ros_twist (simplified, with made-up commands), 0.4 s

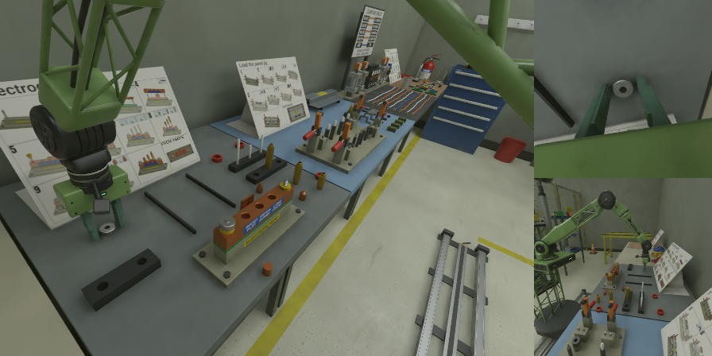R 936 227 3, 0 0 -100, -12 99 0, 43. Base. Camera 444 304 446, 54 -64 -55, -71 -70 12

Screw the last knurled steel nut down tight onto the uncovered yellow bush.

twist: {linear: {x: 0.000, y: 0.000, z: 0.000}, angular: {x: 0.00, y: 0.00, z: 0.00}}
gripper: {position: 0.000}
cmd_vel: {linear: {x: 0.000, y: 0.000}, angular: {z: 0.000}}
